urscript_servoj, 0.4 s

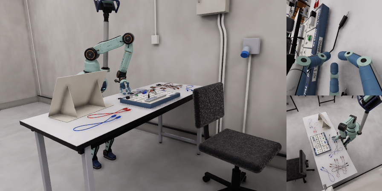R joints -35 58 137 -118 72 20, 358 43 787, 71 -49 -51, -42 30 -86, 19, tips 0 -17 147, 16 9 147, -15 9 147. Torso joints 277. Base. Camera 1603 -1239 1174, -62 75 -23, 78 63 -3
servoj([-0.6191, 1.0102, 2.3952, -2.0534, 1.2579, 0.3543])
rq_move(220)
set_thumb([0.000, -0.017, 0.147])
set_index([0.016, 0.009, 0.147])
set_middle([-0.015, 0.009, 0.147])
set_torso([0.277])
set_base([0.000, 0.000, 0.0000])

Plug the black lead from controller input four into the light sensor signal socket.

servoj([-0.6467, 0.8878, 2.4659, -2.0110, 1.2282, 0.3075])
rq_move(221)
